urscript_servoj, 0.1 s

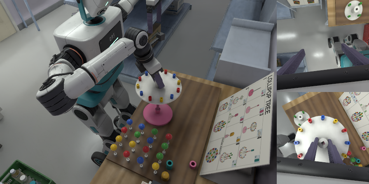R joints 121 47 -95 116 -70 78 20, 421 -117 236, 22 26 -94, 76 -65 0, 31. L joints 138 76 -93 132 129 -113 64, 250 299 258, 0 0 -100, 0 -100 0, 128. Torso joints 356. Base. Camera 612 -690 823, -31 61 -73, 92 40 -6
servoj([2.1074, 0.8273, -1.6495, 2.0293, -1.2247, 1.3661, 0.3576]) # right
rq_move(193) # right
servoj([2.4007, 1.3204, -1.6283, 2.2963, 2.2562, -1.9643, 1.1120]) # left
rq_move(0) # left
set_torso([0.356])
set_base([0.000, 0.000, 0.0000])

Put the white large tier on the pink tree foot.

servoj([2.0815, 0.8399, -1.6628, 2.0591, -1.2578, 1.3394, 0.3697]) # right
rq_move(213) # right
servoj([2.4011, 1.3210, -1.6279, 2.2971, 2.2568, -1.9644, 1.1126]) # left
